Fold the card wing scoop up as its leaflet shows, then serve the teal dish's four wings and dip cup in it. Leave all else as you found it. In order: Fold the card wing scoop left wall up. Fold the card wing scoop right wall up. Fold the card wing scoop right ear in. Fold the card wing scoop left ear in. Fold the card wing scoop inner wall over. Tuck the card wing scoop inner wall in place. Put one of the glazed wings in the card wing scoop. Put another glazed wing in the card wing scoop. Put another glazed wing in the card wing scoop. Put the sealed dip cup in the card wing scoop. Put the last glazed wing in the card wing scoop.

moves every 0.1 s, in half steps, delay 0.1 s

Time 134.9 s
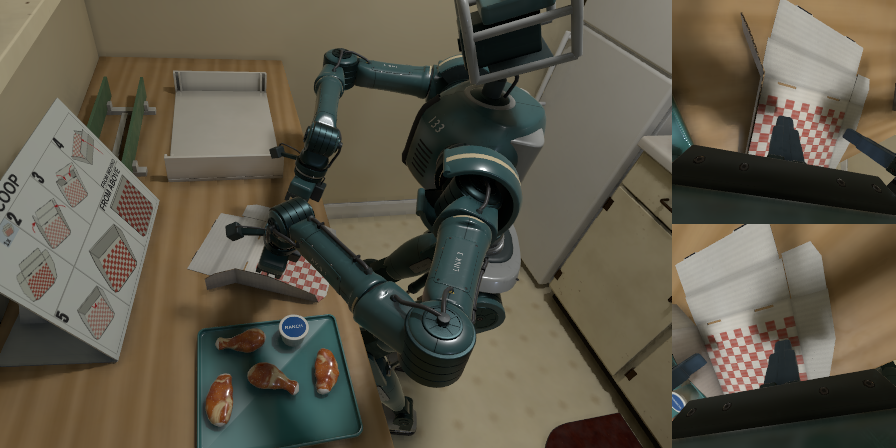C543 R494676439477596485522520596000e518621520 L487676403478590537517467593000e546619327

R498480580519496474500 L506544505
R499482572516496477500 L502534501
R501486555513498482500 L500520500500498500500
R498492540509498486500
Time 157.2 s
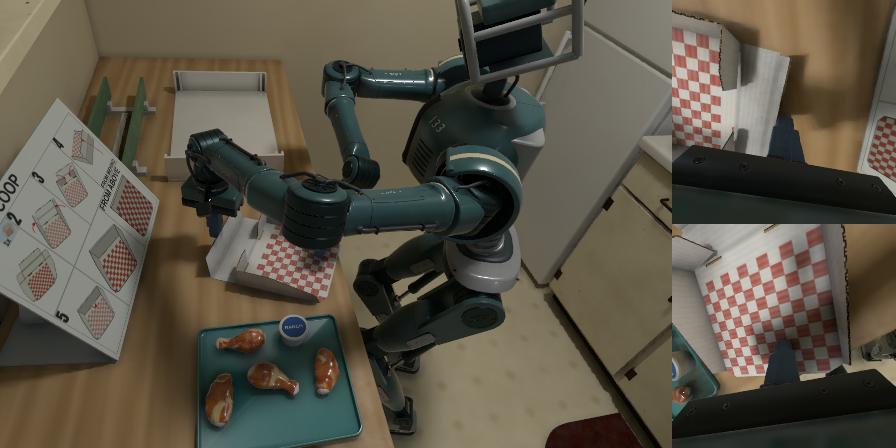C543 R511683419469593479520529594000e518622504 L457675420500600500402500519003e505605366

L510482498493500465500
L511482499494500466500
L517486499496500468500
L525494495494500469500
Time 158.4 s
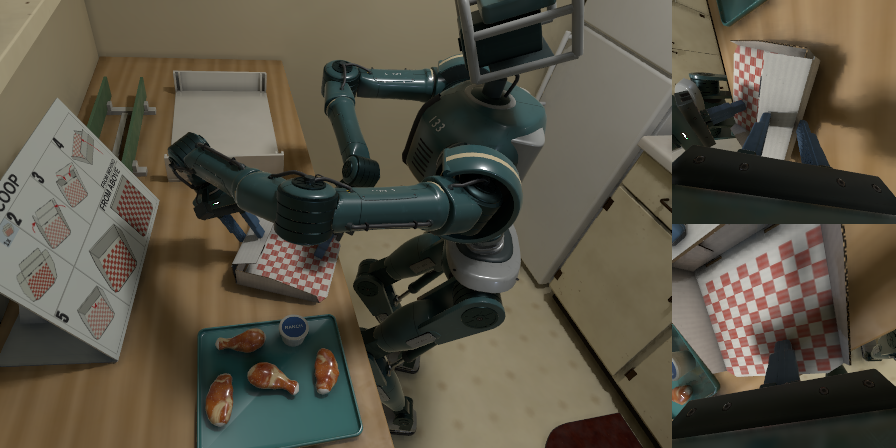C543 R511683419469593479520529594000e518622504 L478671417552585496417552520038e503609370

L501520498520496532500
L501522498519496534500
L500522497517494533500
L501526498517494530500
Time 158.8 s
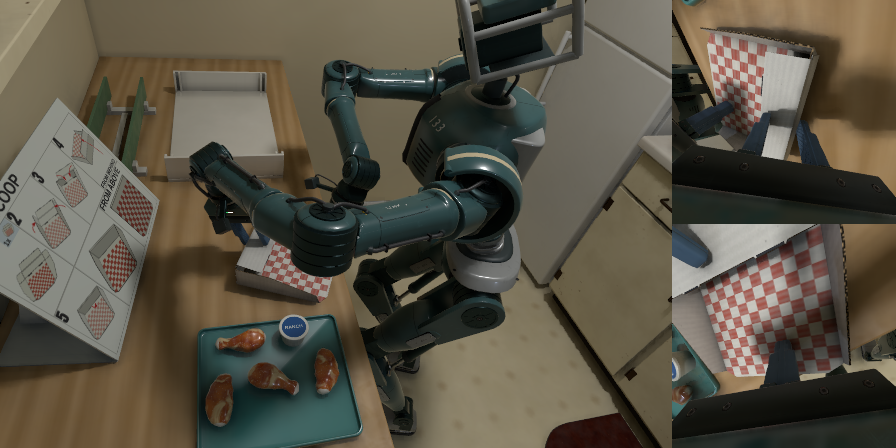C543 R511683419469592479520529594000e518622504 L479673417529595512406526523038e512609353

L501528498511498517500
L503528497503500505500
hold
hold
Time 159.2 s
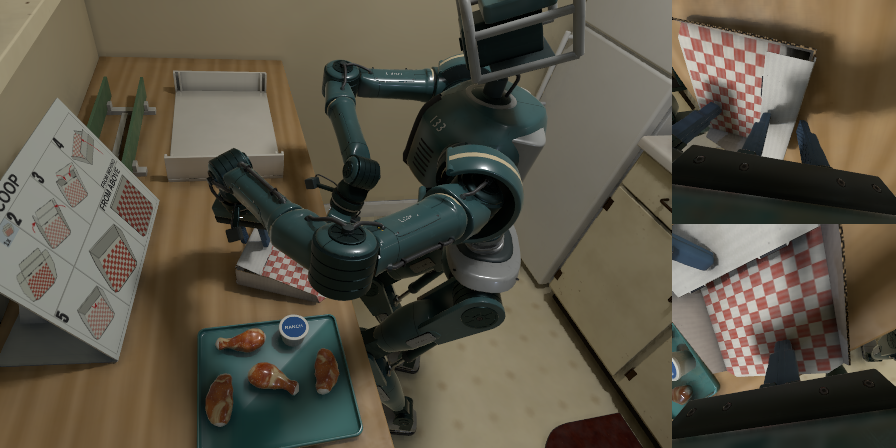C543 R511683419468592478520529594000e518622504 L479674417518597519403513522038e515609349

hold
hold
hold
hold
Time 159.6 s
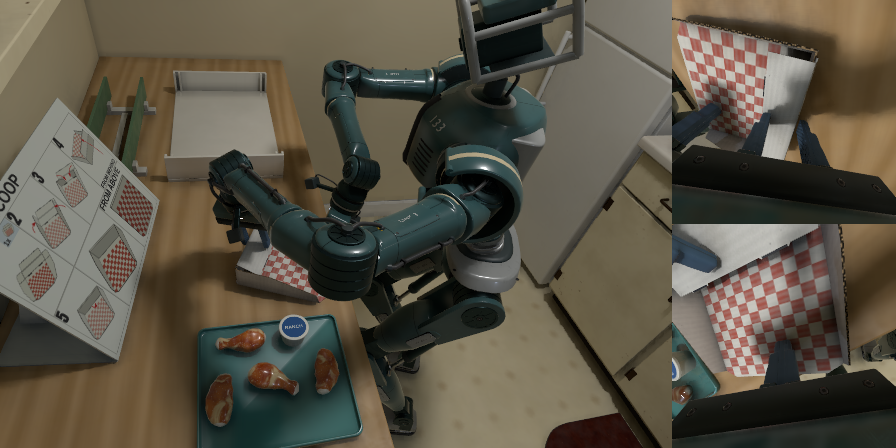C543 R511683419468592478520529594000e518622504 L479675417518597519403514522038e515610349

L500518497
hold
hold
hold
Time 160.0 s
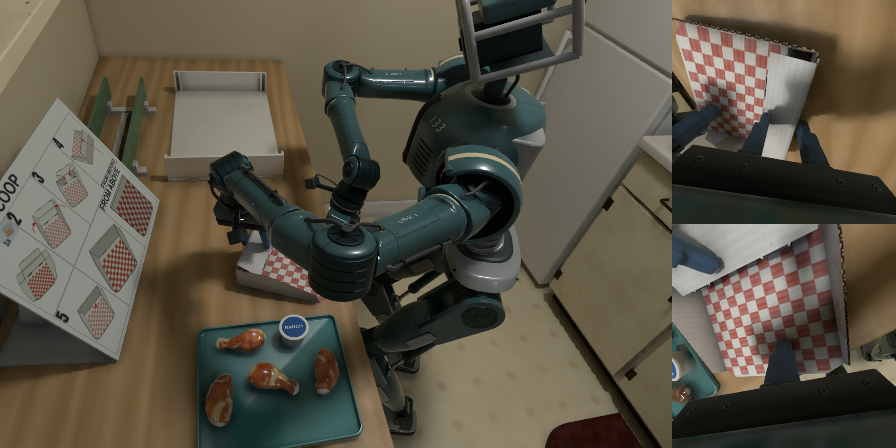C543 R511683419468592479520529594000e518622504 L479675417518597519403514522038e515610349

hold
hold
hold
hold
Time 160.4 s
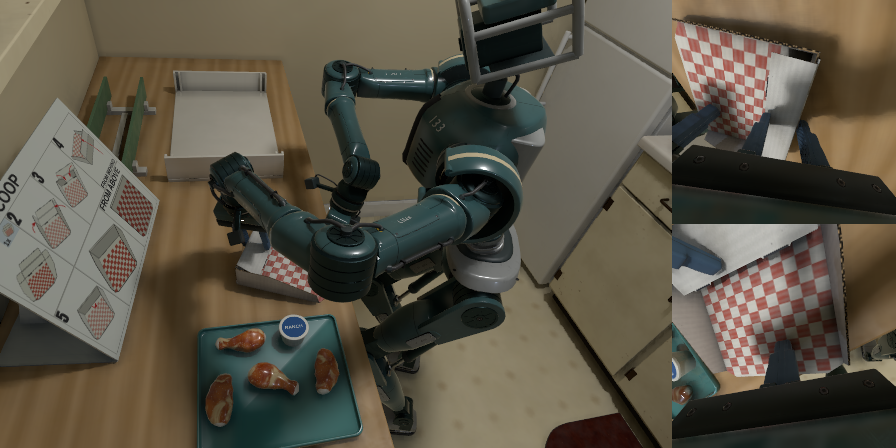C543 R511683419469592479520529594000e518622504 L479676417518597519403514522038e515610349

hold
hold
hold
hold
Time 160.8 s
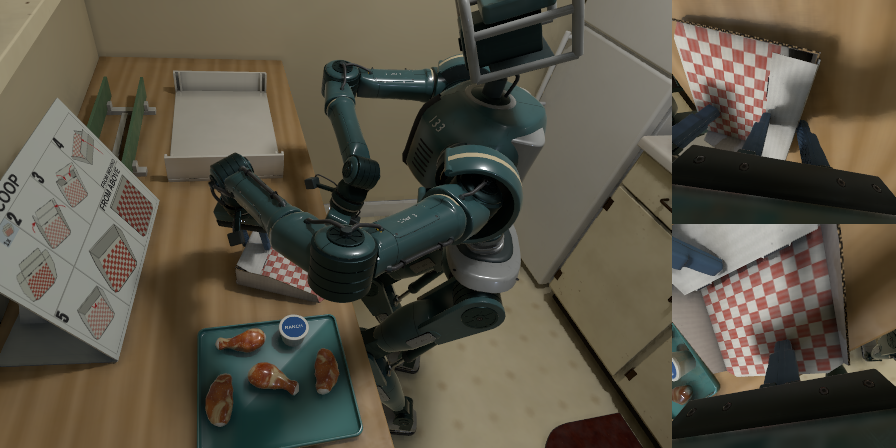C543 R511683419469592479520529594000e518622504 L479676417518597519403514522038e515610349

L500508494502498504500
L502510491504496508494
L498514490508494515500
L495518493510494519500
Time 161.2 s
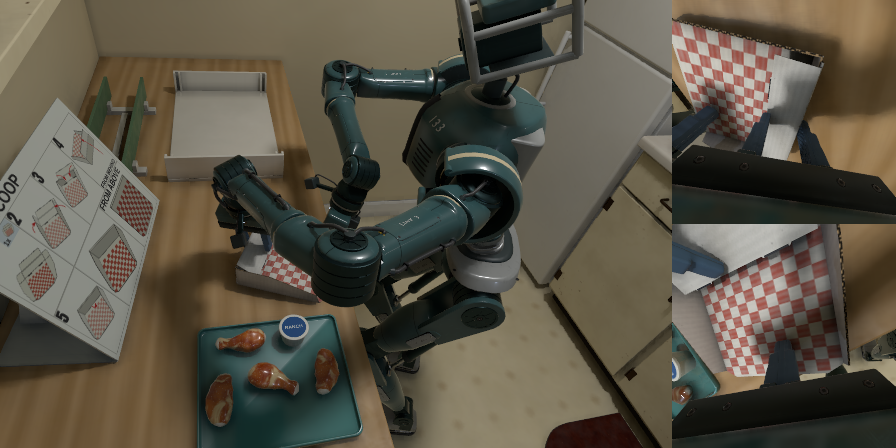C543 R511683419469592479520529594000e518622504 L480676416514597521403510521036e517611347

L498518493507496514500
L498518493
hold
hold
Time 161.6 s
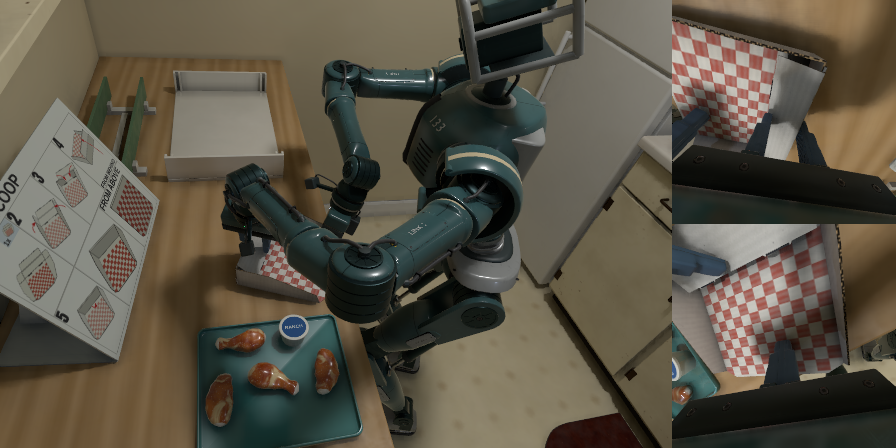C543 R511683419468592478520529594000e518622504 L479677416504596527402499518033e521612342

hold
hold
hold
hold
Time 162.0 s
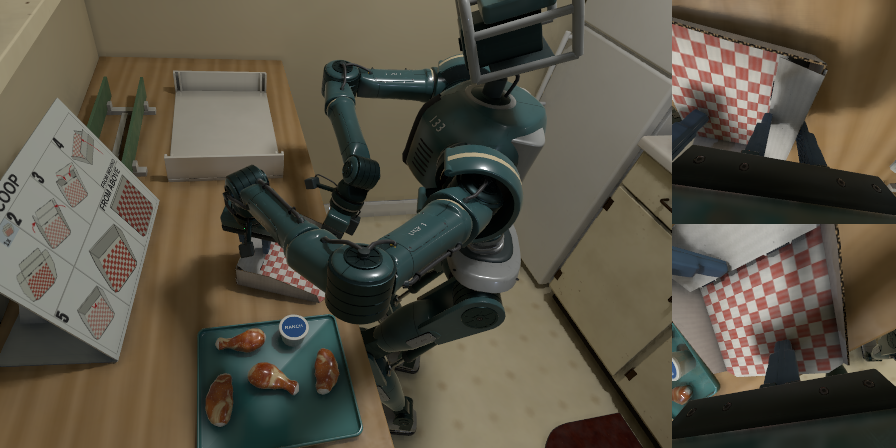C543 R511683419469592478520529594000e518622504 L479677416504596527402499518033e521612342

hold
hold
R497492500495498493500 L497510497498500499490
R492464504488494490500 L494510498501500498490
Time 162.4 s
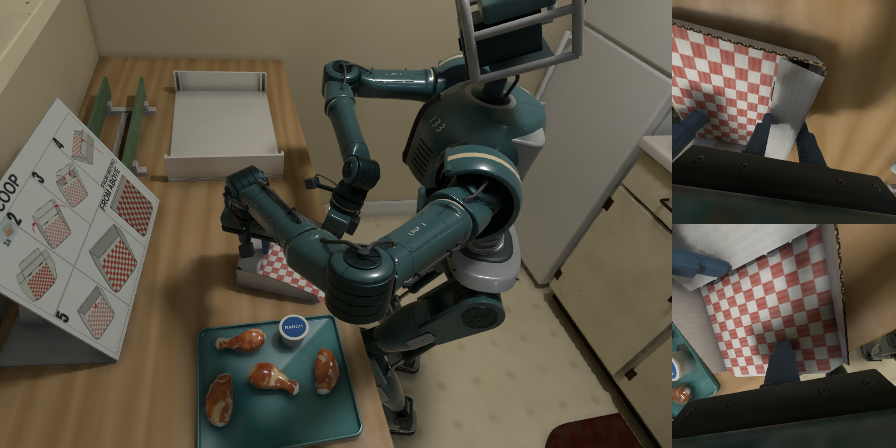C543 R511683419469592479520529594000e518622504 L479678416504596526402499518033e521612342

R466442519482492487500 L490516499511502496490e503504497
R439440535477492484500 L487520500522500495490
R423448545476492482500 L488522498515500497490
R418456548476490485500 L491520498504500501490
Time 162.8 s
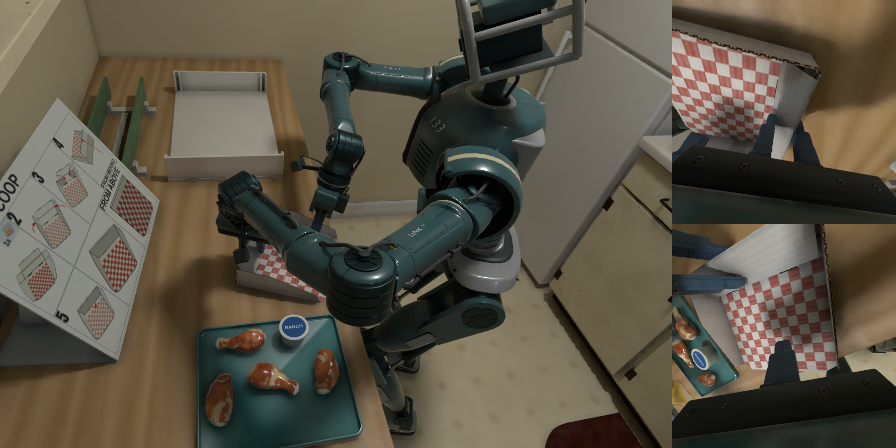C543 R505673424479591465518539590000e518621517 L478678416507593535402501518022e522613342

R413468547479492488500
R416482541484496491500
R427494530490498497500
R448504519494498500500 L497516497
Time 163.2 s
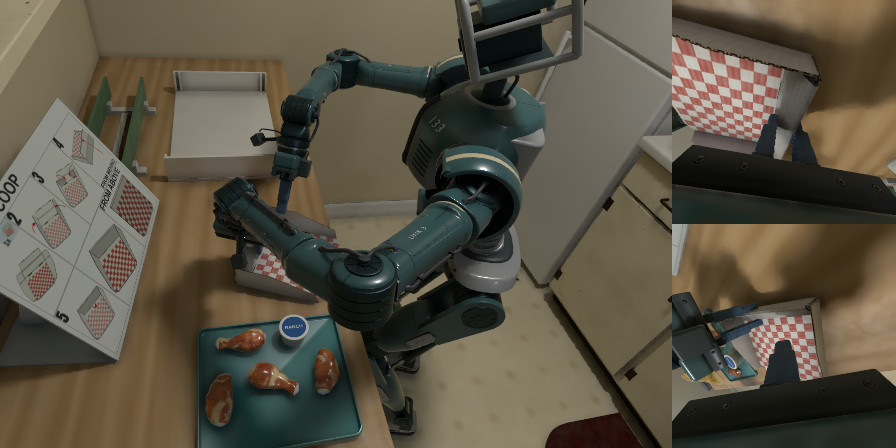C543 R487665434489586450518551584000e520625531 L477678416507593537402501518019e522614341

R472504508 L500516497
R492504504 L500518497500500500492
R499502502500502500500 L500522497
L500522497
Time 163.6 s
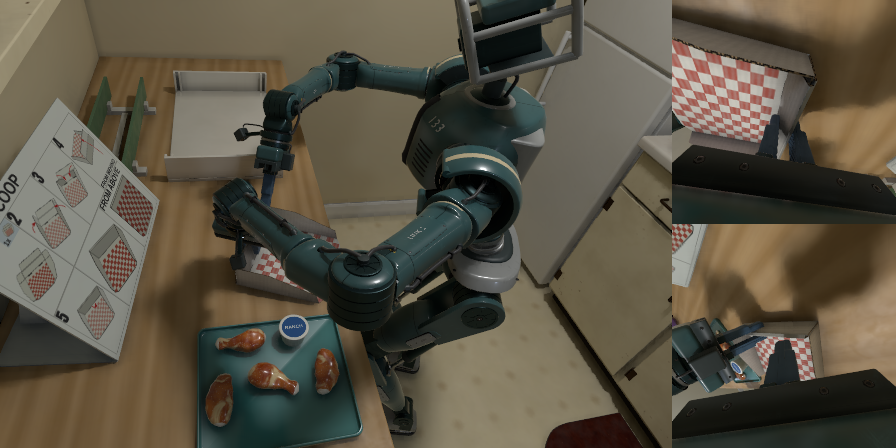C543 R480665437490585448517553583000e521627532 L476679416507592538402500518013e522614341

R498502499
hold
L500514497
hold
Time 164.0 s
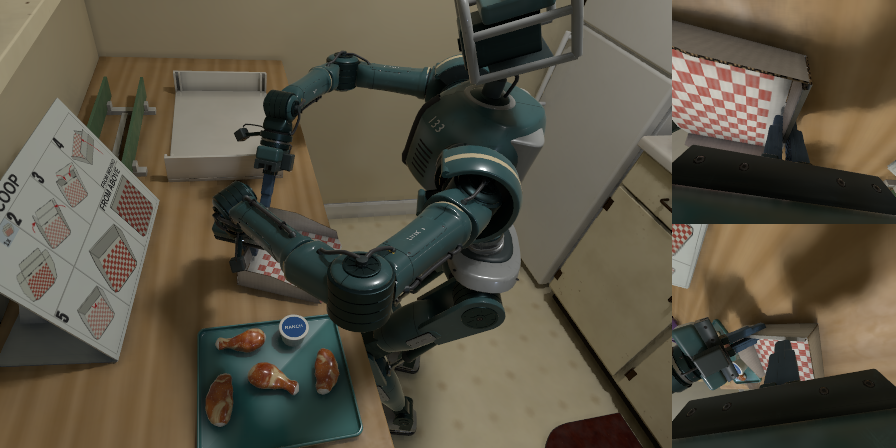C543 R480665437489585448517553583000e521627532 L476680416507592538402500518006e522615341

hold
R494510500 L500510497497500500496
R492520501 L500510497497500500497
R493528499 L500510497498500499500
R497530500
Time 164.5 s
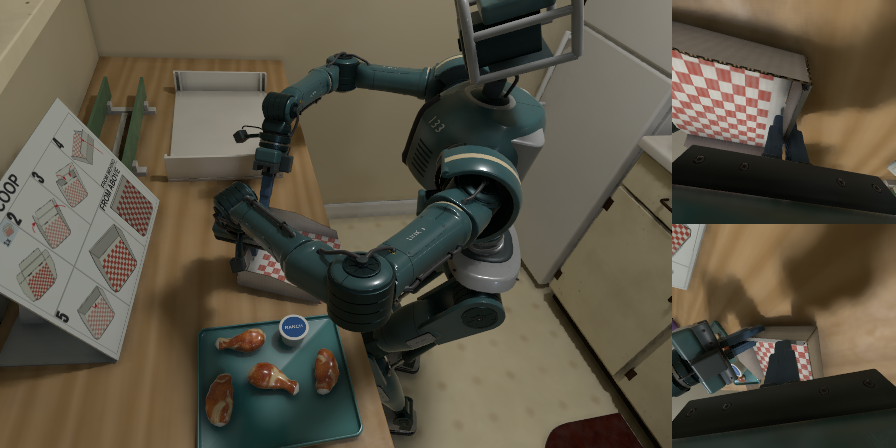C543 R479667438489585448518553583000e521628532 L476680416506593537402499518005e522615341

R500528500 L500510497498500499515
R498502499500500500500 L498502499500500500500
L494496500502500501494
hold
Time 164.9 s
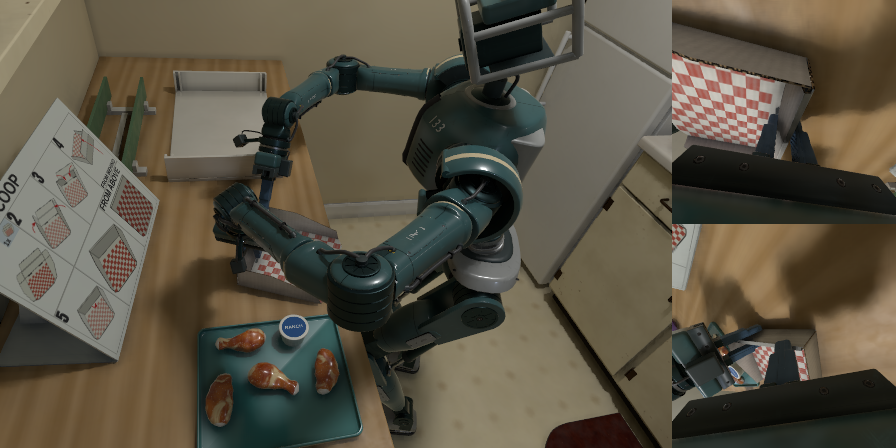C543 R479669438489584447517554582000e521630532 L476681416507593537402500518020e522615342

hold
hold
L500500500500500500497
R500502500
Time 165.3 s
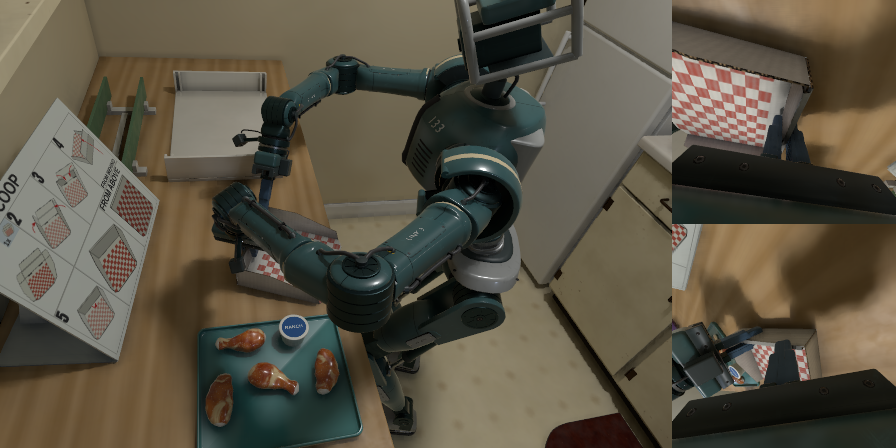C543 R478669437489584447517554582000e521629532 L476681416507592538402500518007e522615341

hold
R502510501
R502518501503500500500
R503526503 L499500502500500500514
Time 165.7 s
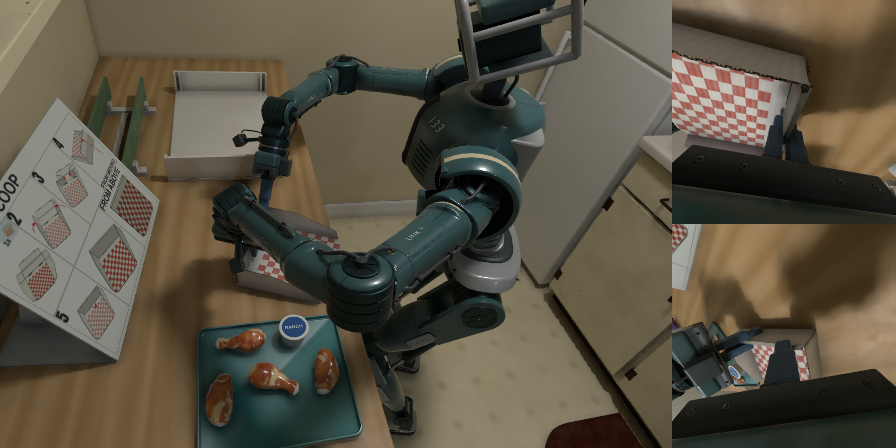C543 R479669437489584447517554582000e521630532 L476681416507592537402500518005e522615341

R500500500500500500500 L500500500
hold
L498500499500500500492
hold
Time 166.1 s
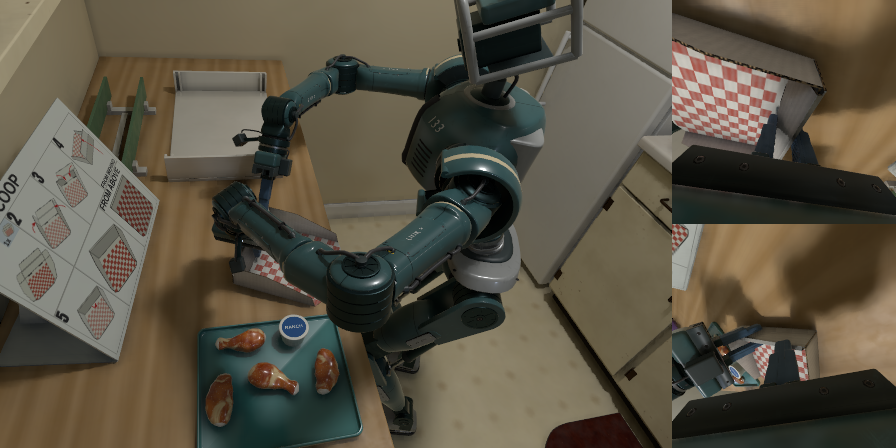C543 R478669437489584447517554582000e521630532 L476681416507592537402500518018e522615341

R500502500
L500502500500500500497
hold
hold
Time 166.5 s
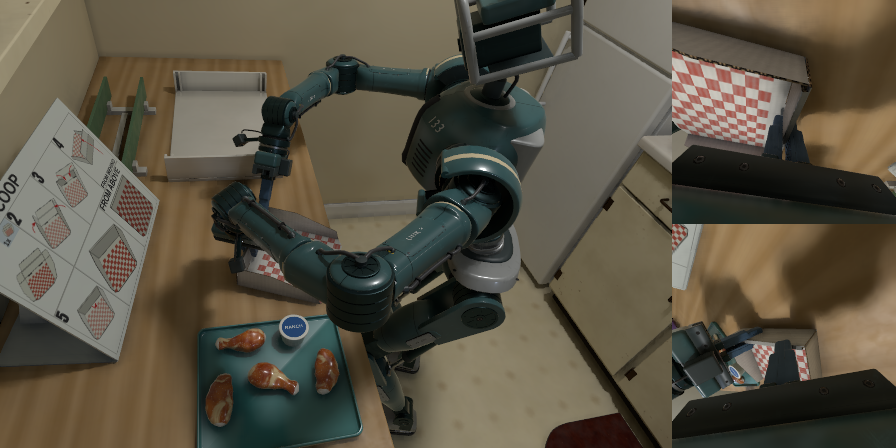C543 R479669437489584447517554582000e521630532 L476681416507592538402500519005e522615342

hold
hold
R502504501501500498500
R500500500500500500500 L500500500
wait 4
R500506500503500500500 L500500500500500500507
R502512501 L500500500500500500506
R502518501
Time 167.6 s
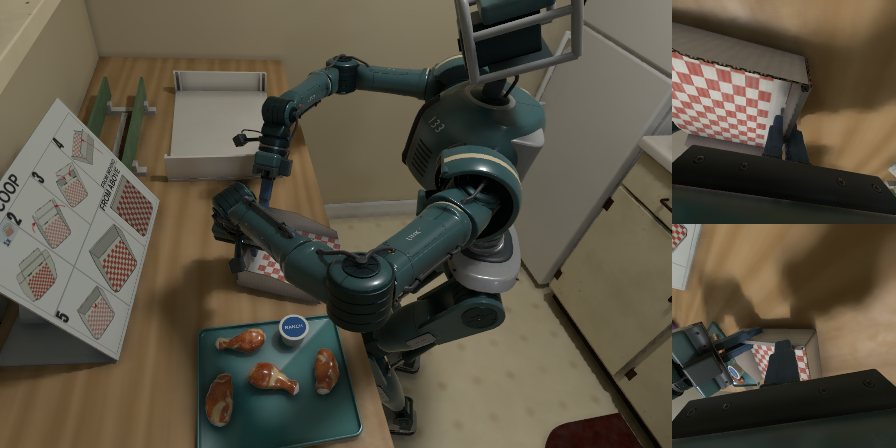C543 R479669437489584448517554583000e521629532 L476681416507592537402500518006e522615341

R502524501501500498500
R502530501
R502534501
hold
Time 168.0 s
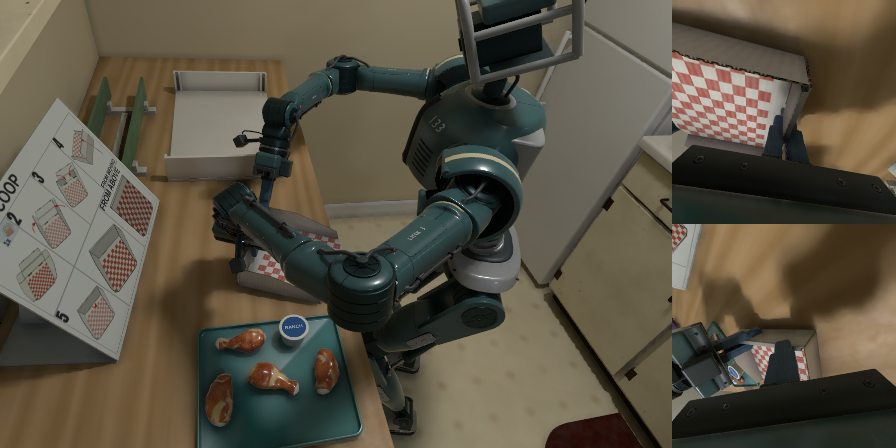C543 R479670437488584447517555582000e521630532 L476681416507592537402500518006e522615341

hold
hold
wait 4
R502536501
R502538501
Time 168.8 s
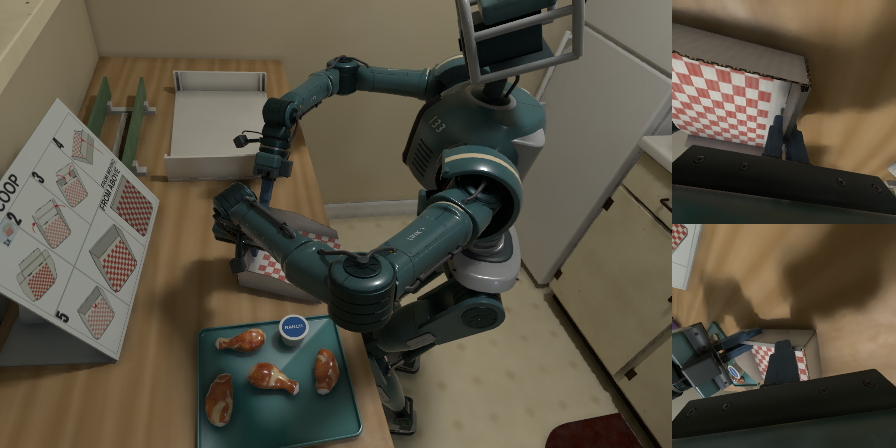C543 R479670437488583446517555582000e521630532 L476681416507592537402500518006e522615341

R502540501
R502542501
hold
L497500500500500500515
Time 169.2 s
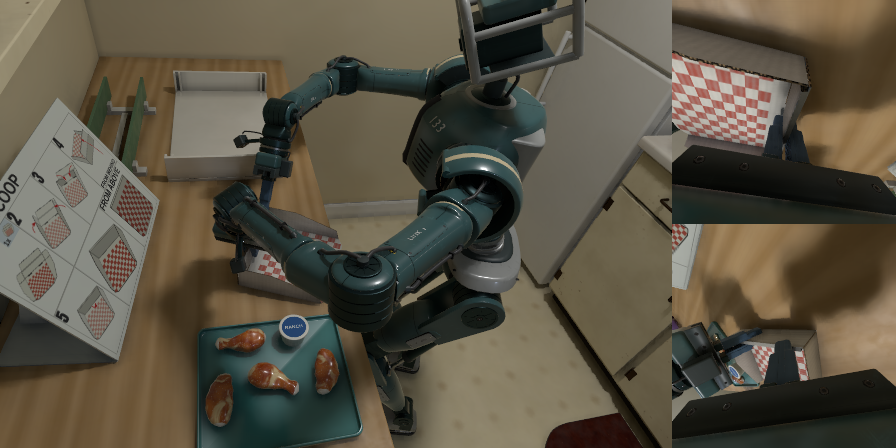C543 R479670437488583446516556582000e521631532 L476681416507592537402500518006e522615341

L497500500500500500504
hold
hold
hold
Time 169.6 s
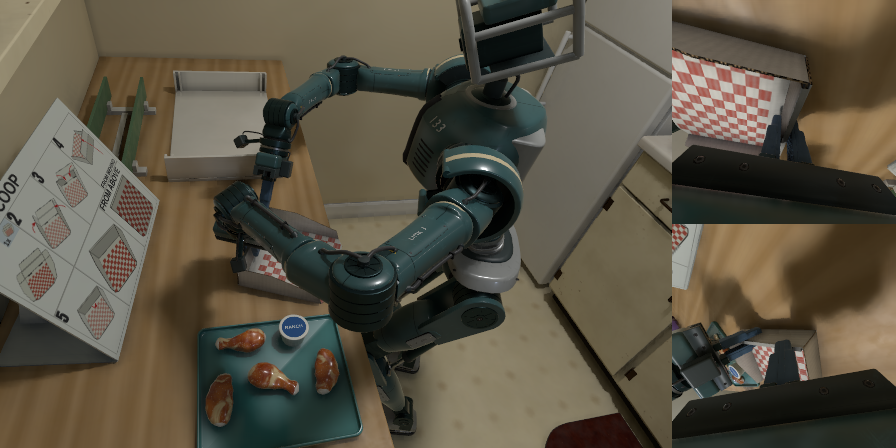C543 R479670437488583446516556581000e521631532 L477680416506593537402499518009e522615341

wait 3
L496504499
L494504498
hold
hold
R502542501 L493504499
R502544501 L492504501
R502548501
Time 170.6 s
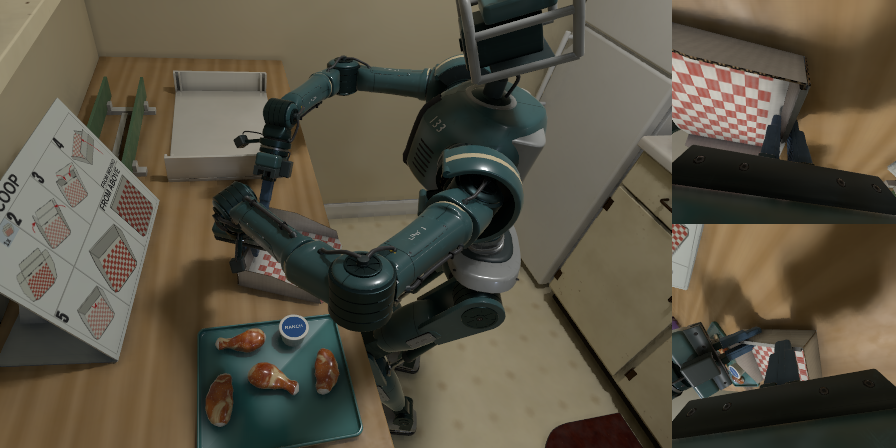C543 R479670437488583446516556581000e521631532 L476680416507592537402500518010e522615342

R502550501
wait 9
L494504500500500500497
hold
hold
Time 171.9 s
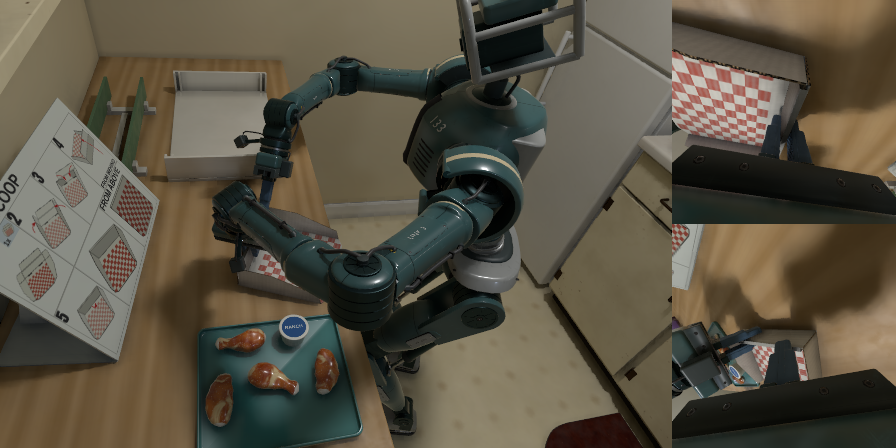C543 R479670437487583445516556581000e521631533 L476680416507593537402500518007e521615342

hold
L494504500502500501497
hold
hold
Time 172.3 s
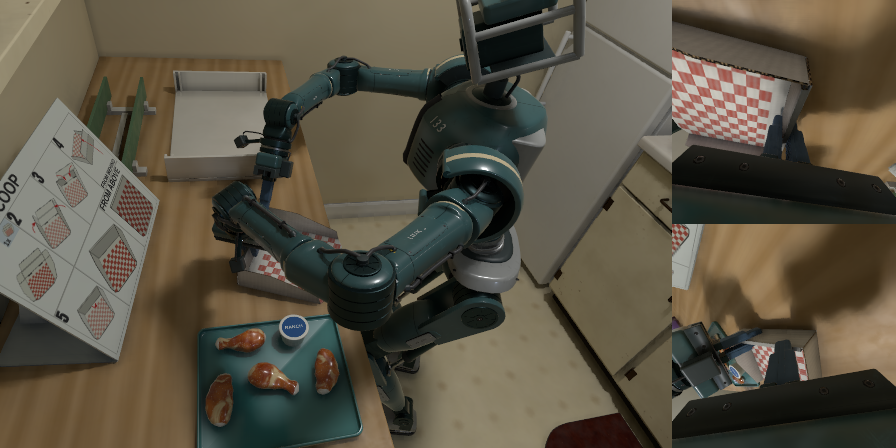C543 R479670437488583445516556581000e521631533 L476680416507593537402500518006e521615342

hold
L494504500500500500508
hold
hold
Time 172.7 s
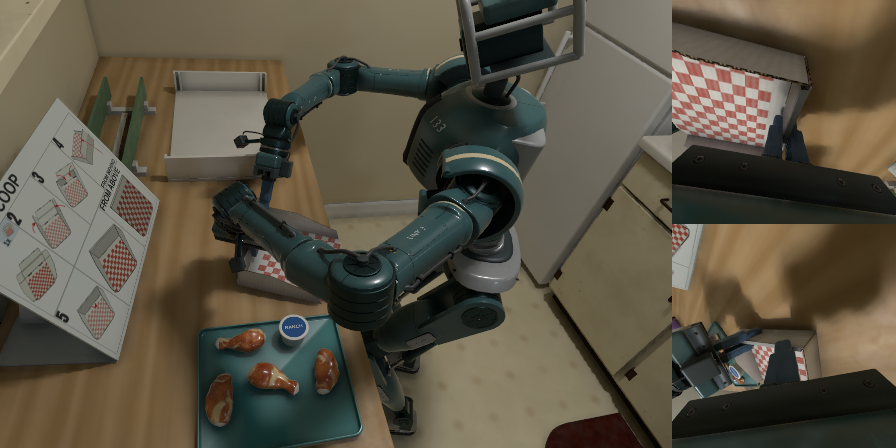C543 R479670437487583445516556581000e521631533 L476681416507593537402500519006e521615342

L496502499
hold
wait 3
L496502499501500498518
hold
